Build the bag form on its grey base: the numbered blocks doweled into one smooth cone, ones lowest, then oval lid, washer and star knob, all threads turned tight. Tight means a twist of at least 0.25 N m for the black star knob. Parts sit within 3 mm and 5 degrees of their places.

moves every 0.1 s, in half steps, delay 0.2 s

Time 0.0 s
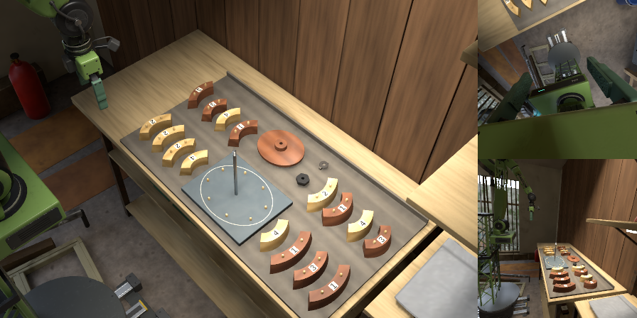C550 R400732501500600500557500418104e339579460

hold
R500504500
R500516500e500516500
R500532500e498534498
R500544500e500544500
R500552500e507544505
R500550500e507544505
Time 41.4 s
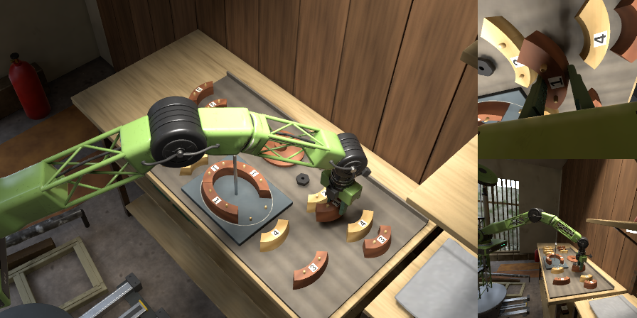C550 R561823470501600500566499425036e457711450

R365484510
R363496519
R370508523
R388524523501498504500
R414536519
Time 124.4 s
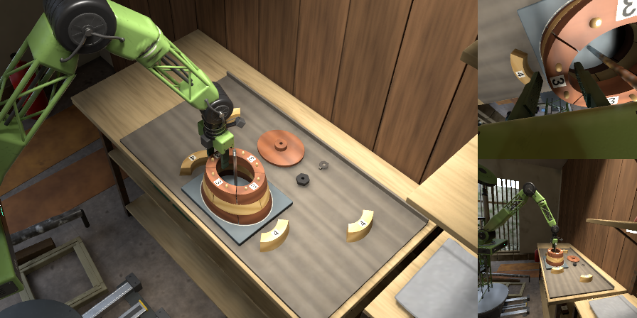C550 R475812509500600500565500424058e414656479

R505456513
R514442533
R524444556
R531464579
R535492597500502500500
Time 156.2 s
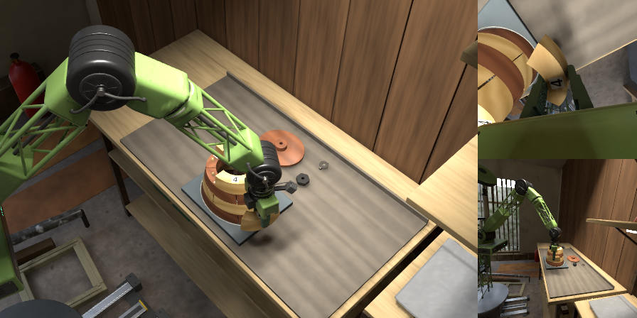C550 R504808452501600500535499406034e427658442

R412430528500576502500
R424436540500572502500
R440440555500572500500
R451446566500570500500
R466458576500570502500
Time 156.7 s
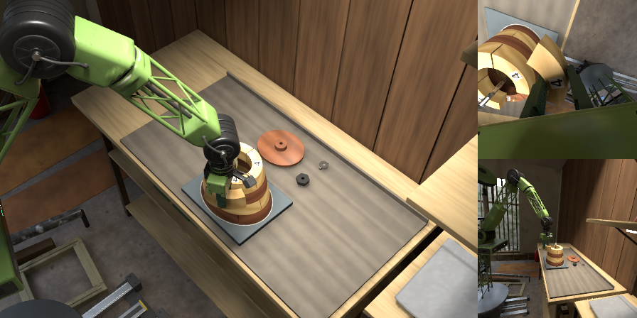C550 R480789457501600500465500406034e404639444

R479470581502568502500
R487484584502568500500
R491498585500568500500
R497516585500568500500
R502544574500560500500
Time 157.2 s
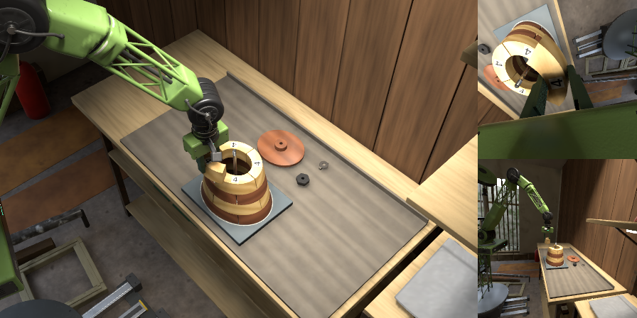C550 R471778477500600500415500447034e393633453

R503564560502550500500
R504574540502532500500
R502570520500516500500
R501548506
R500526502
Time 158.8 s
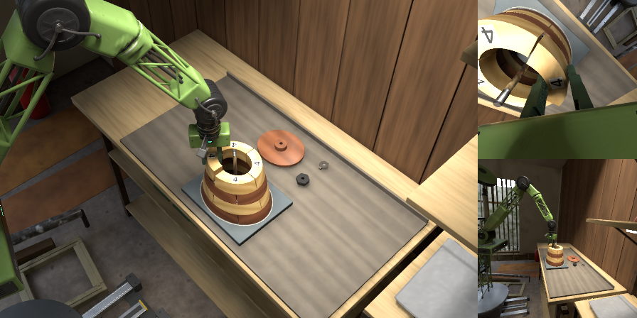C550 R472799495500600499400500496034e405645468

R500510500
R500512500
R500512500
R500510500
R500510500
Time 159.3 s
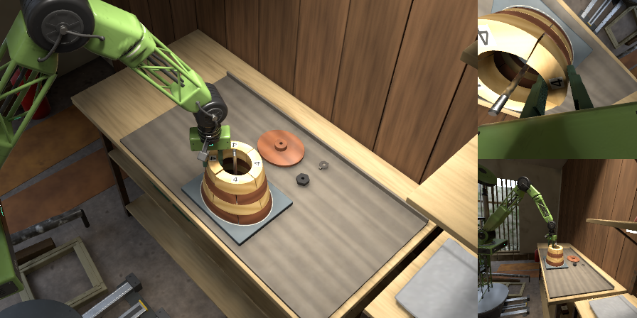C550 R473802495500600500400500496034e407647468

R500514500
R500500500
hold
hold
hold
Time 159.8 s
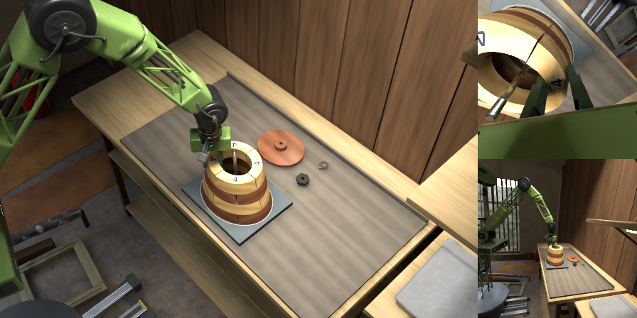C550 R473802495500600500400500496034e408647469

hold
hold
R500500500500500500522
hold
hold
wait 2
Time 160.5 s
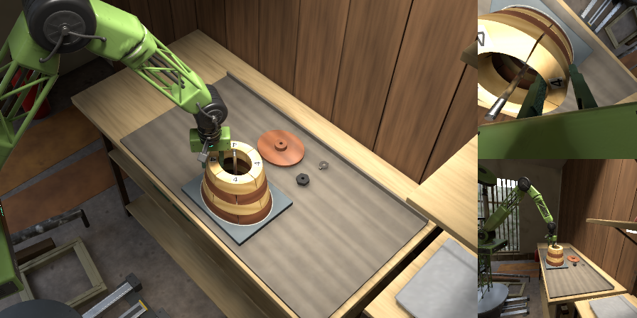C550 R473802495500600500400500496046e408647469

R500496500
R500490500
R501474506
R504458516
R514448539
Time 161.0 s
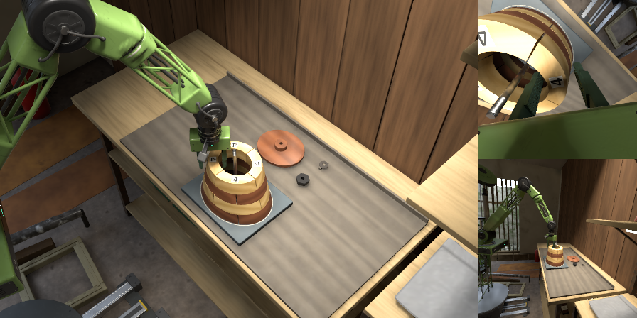C550 R473801495500600500400500496056e407647468

R531450561
R555466579
R576482588
R592508589
R599530580
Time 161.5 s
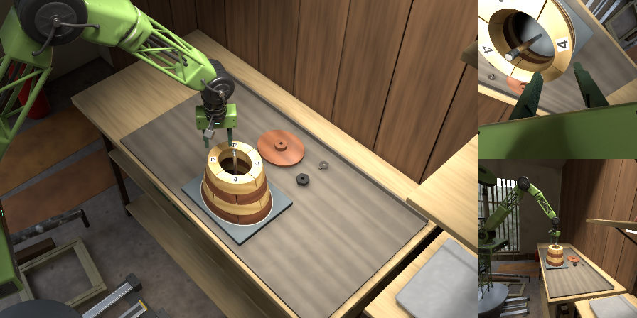C550 R479789508501600500400501496056e404646473

R602556569
R601574561
R599588556
R594592550
R585594545
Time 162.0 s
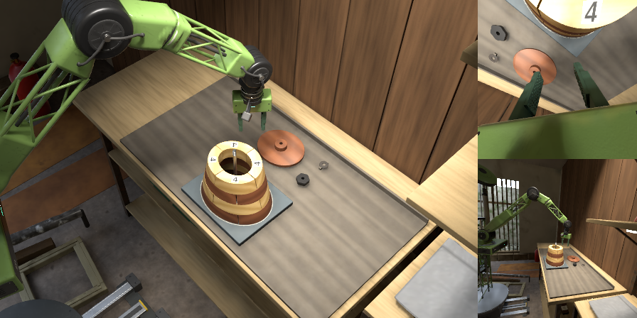C550 R505799529500600500400500496056e422668486

R573590538
R553576526
R532560515
R515538504
R504520502
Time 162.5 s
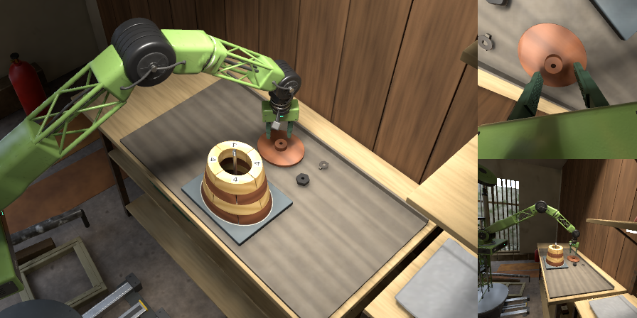C550 R526824541500600500400500496056e440699496

R500508500
hold
hold
hold
R500510498
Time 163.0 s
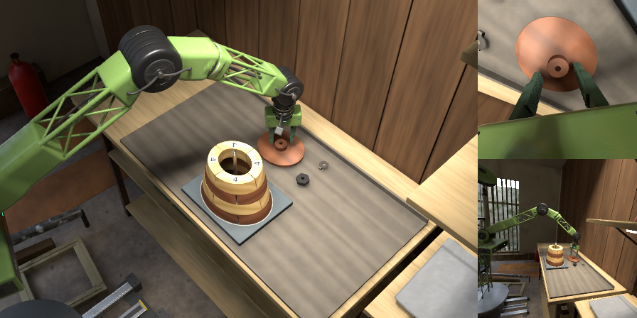C550 R527828541500600500400500496056e441700497

R500520498
R500528498
R498528500
R500524500
R500518500
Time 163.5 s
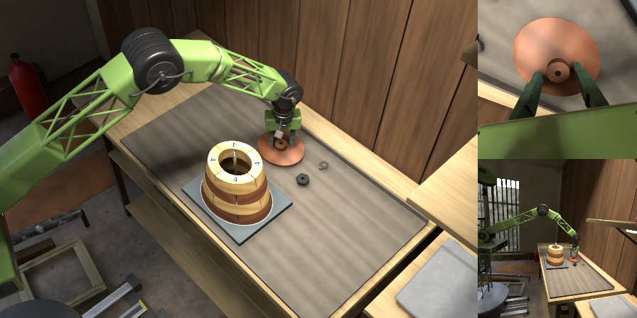C550 R527832541500600500400500496056e442702497

hold
hold
R500500500
hold
R500500500498498502469
hold
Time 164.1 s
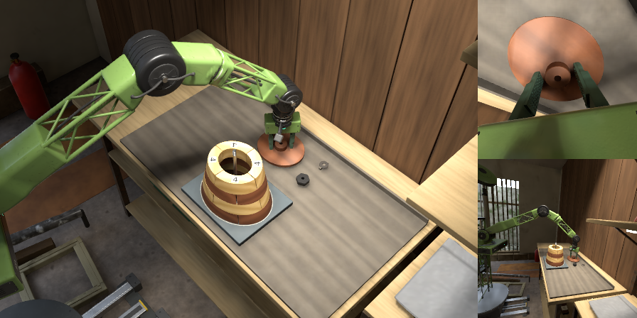C550 R527835541500600500400500496056e443704498

R500502500500500500500
R500500500
hold
hold
hold
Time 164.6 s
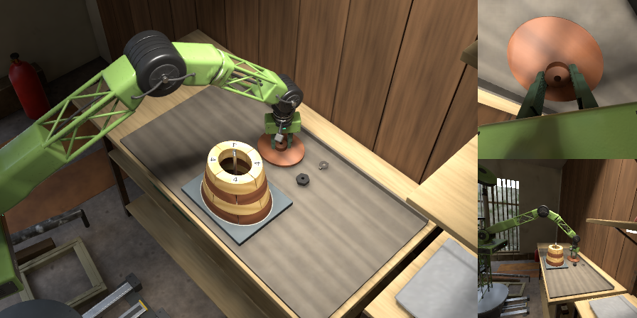C550 R527835541500600500400500495041e443705498

R500496500
R500490500
R500474498
R498456496
R491430489
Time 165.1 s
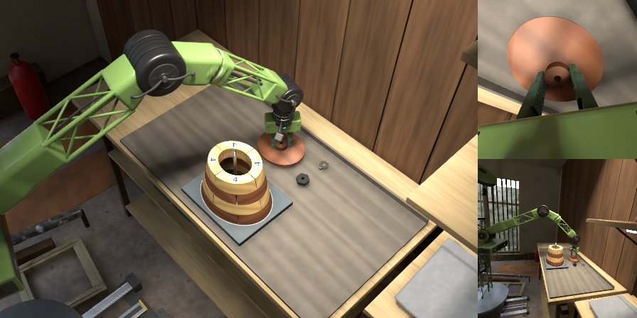C550 R527834541500600500400500495041e443704498

R484408482
R477392472
R472388465
R468386461
R465386458
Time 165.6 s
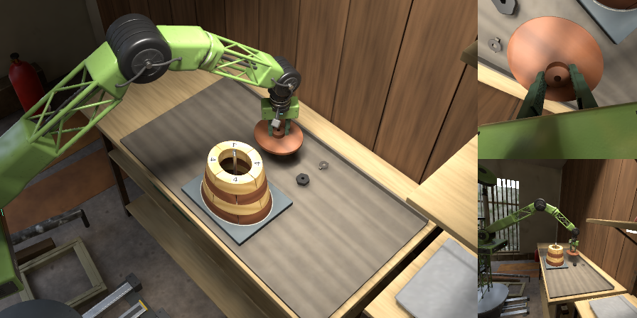C550 R523812536500600500400500495041e436690493

R461392452500498500500
R456398444
R446410433
R439426424
R433444417498498502500
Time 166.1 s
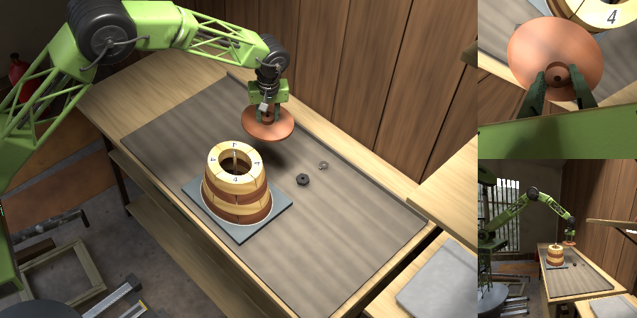C550 R512783522501600500400501494041e422665481

R430460413
R432480415
R437496422500498500500
R454508443
R472512463
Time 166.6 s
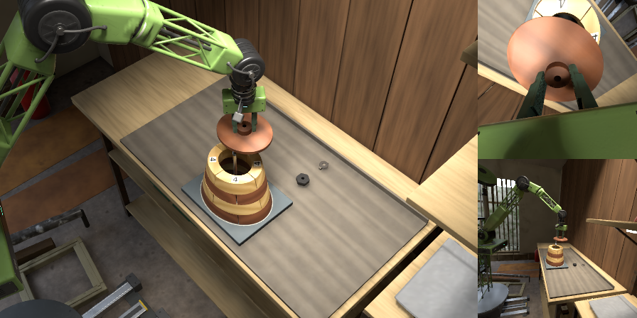C550 R495772500500600500400500493041e406646467

R486512483
R495508494
hold
hold
R500500500
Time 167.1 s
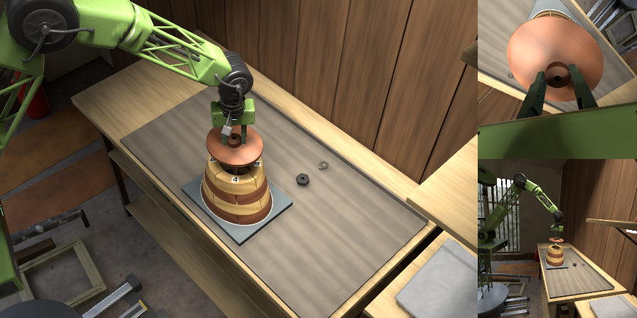C550 R489775493500600500400500493041e402641462

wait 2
R500502500
R500506498
R500510498
R500510500
R500510500
R500510500
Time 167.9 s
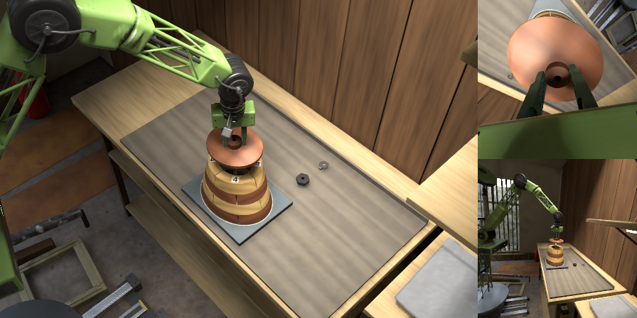C550 R489776493500600500400500493041e403642462

R500508500
R500508500
R500510500
R500510500
R500510500
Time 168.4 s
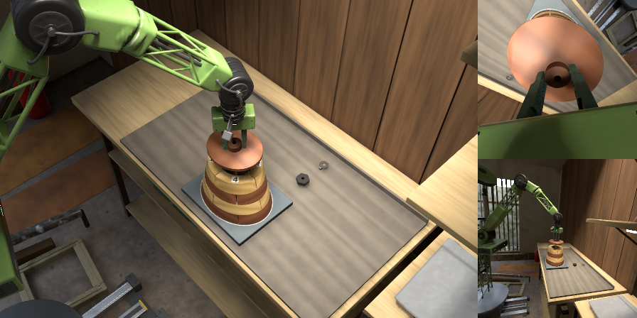C550 R489779493500600500400500493041e405643462

R500510500
R500510500
R500510500
R500510500
R500510500
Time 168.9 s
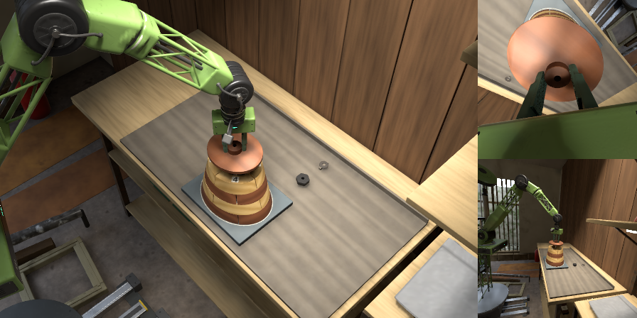C550 R489782493500600500400500493041e406644463

R500510500
R500510500
R500510500
R500510500
R500508500
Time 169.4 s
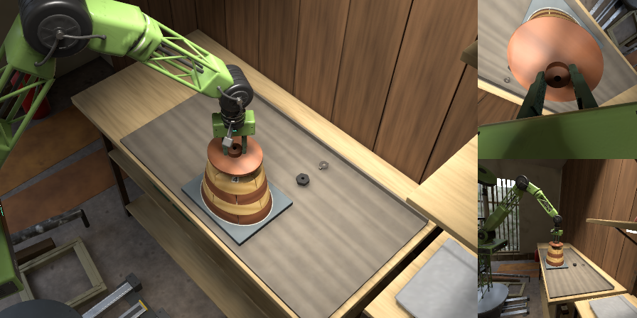C550 R489785493500600500400500493041e407646464

R500508500
R500508500
R500510500
R500510500
R500510500
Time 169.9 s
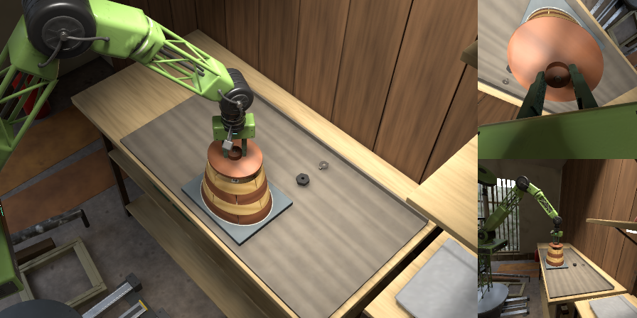C550 R489788493500600500400500493041e409647464

R500510500
R500510500
R500510500
R500510500
R500510500
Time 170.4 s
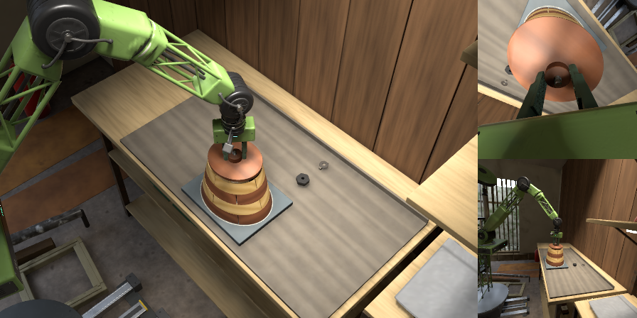C550 R489791493500600500400500493041e410648465

R500510498
R500498500
hold
hold
R500500500
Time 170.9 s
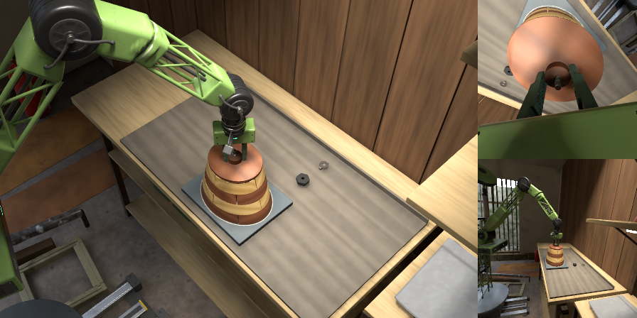C550 R489792493500600500400500493041e411649465

hold
hold
R500500500500500500515
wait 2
R500498498
hold
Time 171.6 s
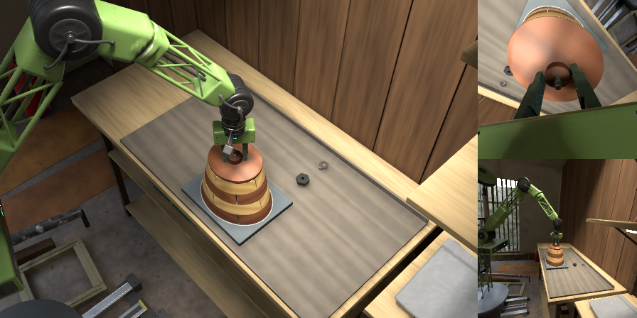C550 R489793493500600500400500493052e411649465

R500498500
R500496502500498500500
R501484506500496500500
R501472512500490500500
R507466531500476500500
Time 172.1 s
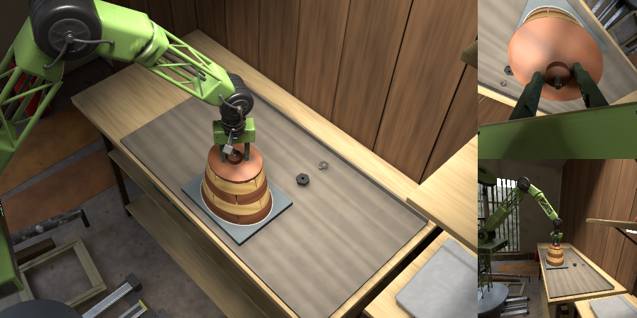C550 R489792493500600500400500492056e411648465

R516466553500458500500
R532480571500440500500
R553494577500428500500
R574516572500420500500
R587532561500418500500
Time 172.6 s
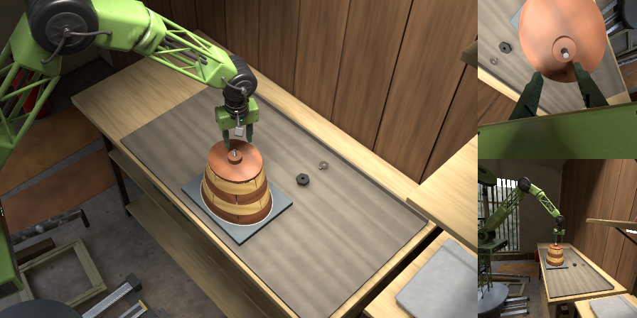C550 R493784503500600500407500462056e409649469

R597548544502420500500
R602562531502420500500
R603572521500422500500
R602580517500424498500
R604582511502426498500
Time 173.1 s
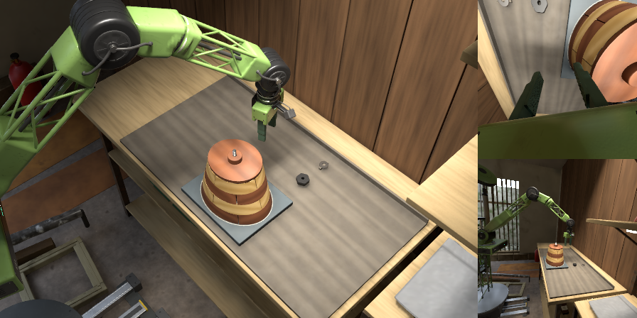C550 R518795519499600500465499406056e431675481

R603582507502426498500
R601582503500428500500
R599580503500430500500
R589576502502436498500
R576574500502446498500
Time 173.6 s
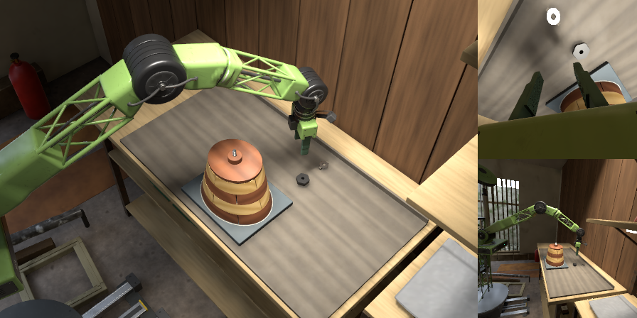C550 R543815522499600499527500404056e447701484

R554560500500462498500
R532548501500478498500
R514526500502490498500
R506514499
R502506500500500500500
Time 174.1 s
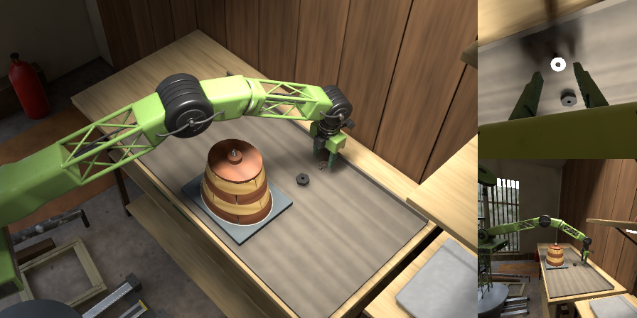C550 R560832523499600500565500424056e459729485

hold
hold
hold
R500508500500500500488
R500516498
R500524498
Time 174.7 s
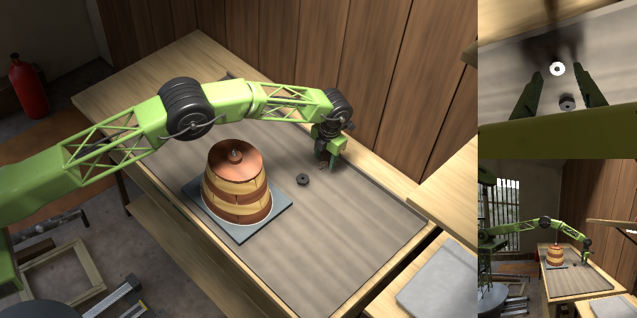C550 R561834523500600500566500425056e460731485

R500524500500500498500
R500520500
R498512500
R500506500
hold
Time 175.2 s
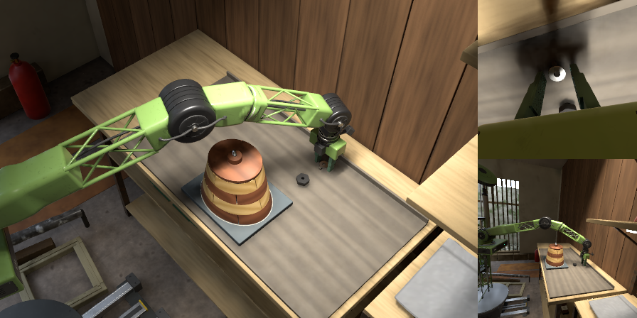C550 R561839523500600500566500425044e460733485

hold
hold
R500500500500500500476
hold
hold
hold
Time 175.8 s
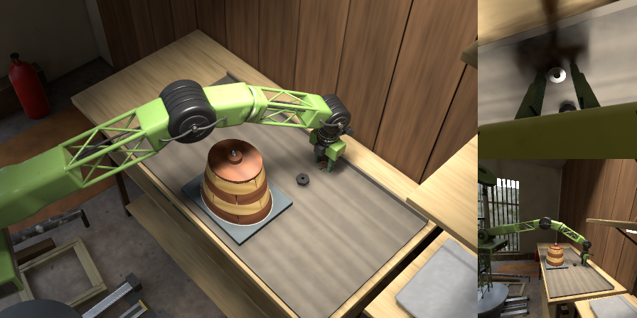C550 R561840523500600500566500425044e460733485

hold
hold
hold
R500498500
R498492500
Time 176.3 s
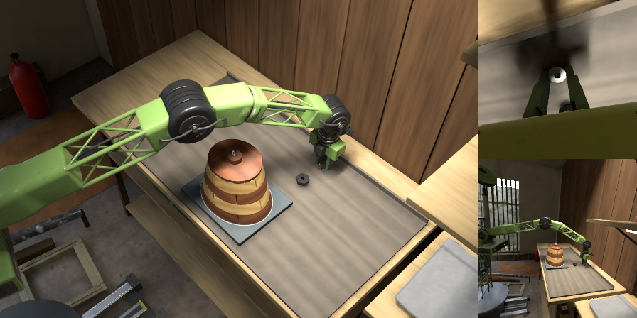C550 R561840523500600500566500425028e460733485

R496478498
R489464495
R475448489
R456436483
R437426475
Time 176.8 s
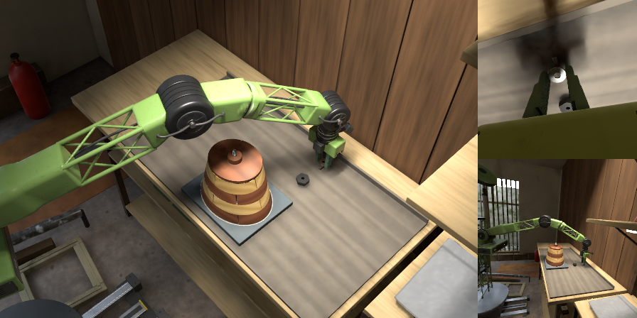C550 R559834522501600500566500425028e459729485

R424424470
R414424467
R410422464
R407420462
R405418462
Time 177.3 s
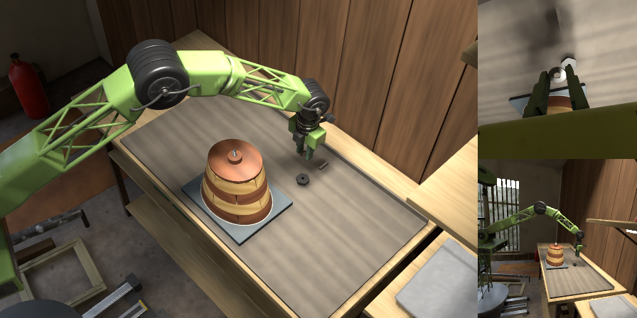C550 R540815514501600500566499425028e447698480

R401418462
R401420460
R399424459
R397430459
R399442461
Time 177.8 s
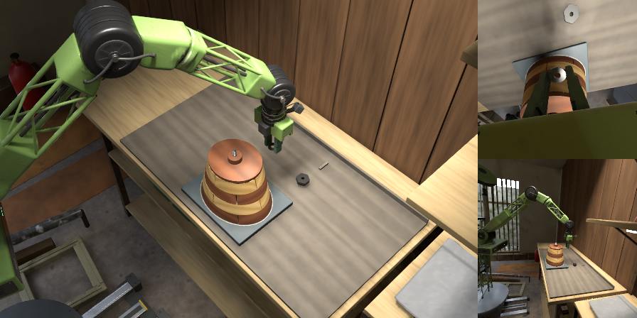C550 R514793504501600500566499425028e427666472

R409456462
R428476470
R451490479
R475500489
R489502495
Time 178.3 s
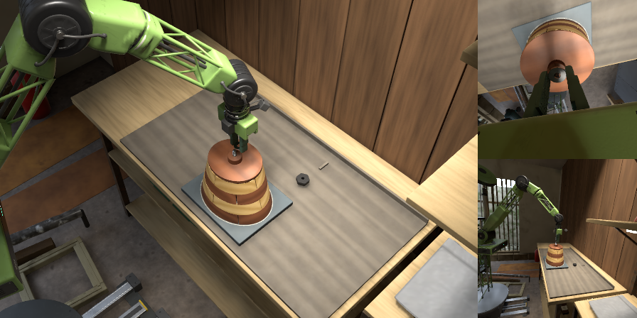C550 R491782494501600500566499425028e407646464

hold
hold
hold
R502502500
R500506502
R500510502
